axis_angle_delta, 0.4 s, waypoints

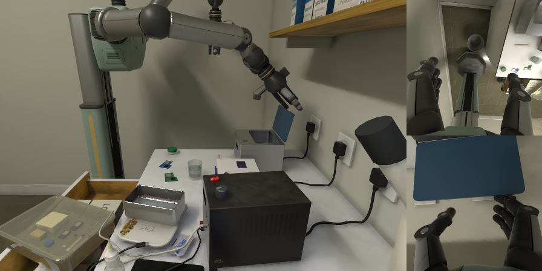R 807 -383 243, 70 -1 -71, 1 100 0, 73, tips 0 -46 145, 23 45 147, 0 45 147, -23 45 147. L 517 -26 431, 0 0 -100, 0 -100 0, 126, tips 0 76 145, 23 -74 147, 0 -74 147, -23 -74 147. Camera 481 -1253 427, -2 94 -34, 100 2 0

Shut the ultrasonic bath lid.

right position: -5.4 0.0 -1.1; rotation: 0.00 1.00 -0.01 5.8; gripper: 7.4; thumb: 0.0 0.0 0.0; index: 0.0 0.0 0.0; middle: 0.0 0.1 0.0; ring: 0.0 0.0 0.0
left position: -0.1 0.0 0.0; rotation: -0.53 -0.84 -0.07 0.1
